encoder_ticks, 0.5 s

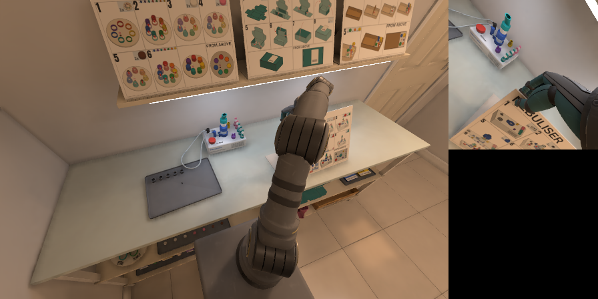R joints 31 29 -20 76 32 63 -61, 453 -306 256, -21 -1 -98, 98 5 -21, 0, tips 13 35 104, 20 45 105, 6 44 106. Torso joints 586. Base. Head -19 49. Camera 14 132 735, 63 -21 -75, -32 -95 0
2396,2374,1826,2915,2409,2764,1359,0,13,35,104,20,45,105,6,44,106,586,0,0,2048,1833,2601

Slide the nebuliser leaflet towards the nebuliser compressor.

2287,2311,1834,3002,2360,2694,1475,0,18,69,82,15,27,95,3,24,93,586,0,0,2048,1834,2601
